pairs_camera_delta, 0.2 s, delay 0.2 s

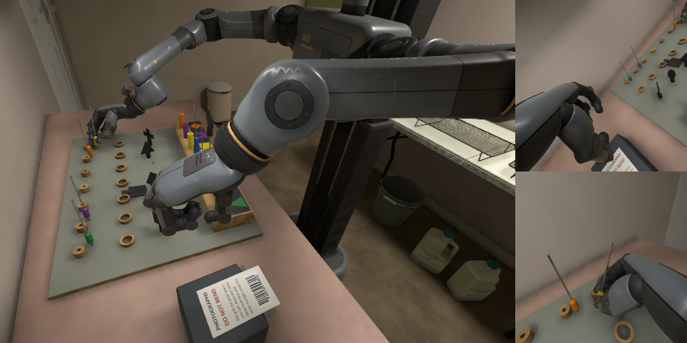R -484 -100 793, -37 93 -9, -90 -33 29, 2, tips 17 40 122, 25 59 124, 6 58 125, -13 40 64. L -93 72 372, -10 79 60, 98 -2 19, 20, tips 17 -21 108, 26 -72 109, 6 -44 74, -13 -40 66. Base. Camera 1315, 10 -79 -60

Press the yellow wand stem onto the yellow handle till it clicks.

R: position x=+20 y=-26 z=-22 rotation rx=+1.7 ry=-2.5 rz=-2.1 grip=-2 thumb thumb_x=+4 thumb_y=+24 thumb_z=-11 index index_x=-1 index_y=-13 index_z=-6 middle middle_x=+0 middle_y=-18 middle_z=-10 ring ring_x=+0 ring_y=+0 ring_z=-5 | L: position x=+0 y=+0 z=+0 grip=+1 thumb thumb_x=+0 thumb_y=+1 thumb_z=+1 index index_x=+0 index_y=+0 index_z=-1 middle middle_x=+0 middle_y=+0 middle_z=+0 ring ring_x=+0 ring_y=+0 ring_z=+0 | base forward=+0 left=+0 turn_left=+0.0
